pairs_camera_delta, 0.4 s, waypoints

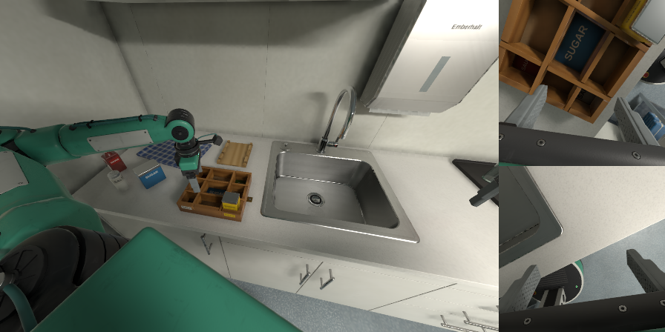R 611 105 386, 0 74 68, 87 33 -36, 110. L -182 45 586, 1 73 68, 14 67 -73, 86. Base. Camera 556, 0 -74 -68

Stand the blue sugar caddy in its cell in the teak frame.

R: position x=+0 y=+0 z=+0 rotation rx=-0.1 ry=+0.0 rz=+0.0 | L: position x=-133 y=-43 z=+42 rotation rx=+0.2 ry=-16.3 rz=-14.4 | base forward=+0 left=+0 turn_left=+0.0
